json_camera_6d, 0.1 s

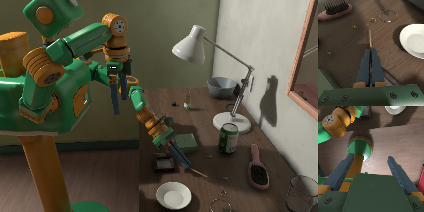R -116 -9 756, -1 88 48, -13 48 -87, 80. L 96 204 881, 64 76 -12, -60 39 -70, 3. Camera 640, 0 -88 -48
{"right": {"position": [-0.116, -0.009, 0.756], "rotation": [0.992, 0.066, -0.107, -0.126, 0.478, -0.869], "gripper": 0.080}, "left": {"position": [0.096, 0.204, 0.881], "rotation": [0.481, -0.517, -0.708, -0.601, 0.394, -0.695], "gripper": 0.003}}

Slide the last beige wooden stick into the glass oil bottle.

{"right": {"position": [-0.116, -0.009, 0.756], "rotation": [0.992, 0.067, -0.107, -0.126, 0.478, -0.869], "gripper": 0.080}, "left": {"position": [0.096, 0.204, 0.881], "rotation": [0.481, -0.517, -0.708, -0.601, 0.394, -0.696], "gripper": 0.000}}
